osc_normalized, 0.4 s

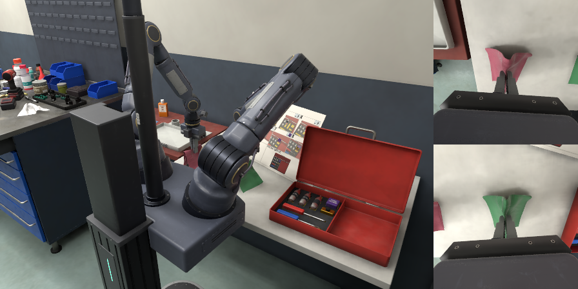R 397 -30 78, 0 0 -100, 10 -100 0, 3. L 376 231 79, 1 0 -100, 2 -100 0, 4. Base. Camera -520 -688 741, 67 59 -45, 65 -76 -2

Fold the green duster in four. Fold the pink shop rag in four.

[0.016, -0.157, -0.050, 0.000, 0.000, 0.000, 0.92, 0.008, -0.159, -0.061, 0.000, 0.008, -0.001, 0.90, 0.000, 0.000, 0.000]
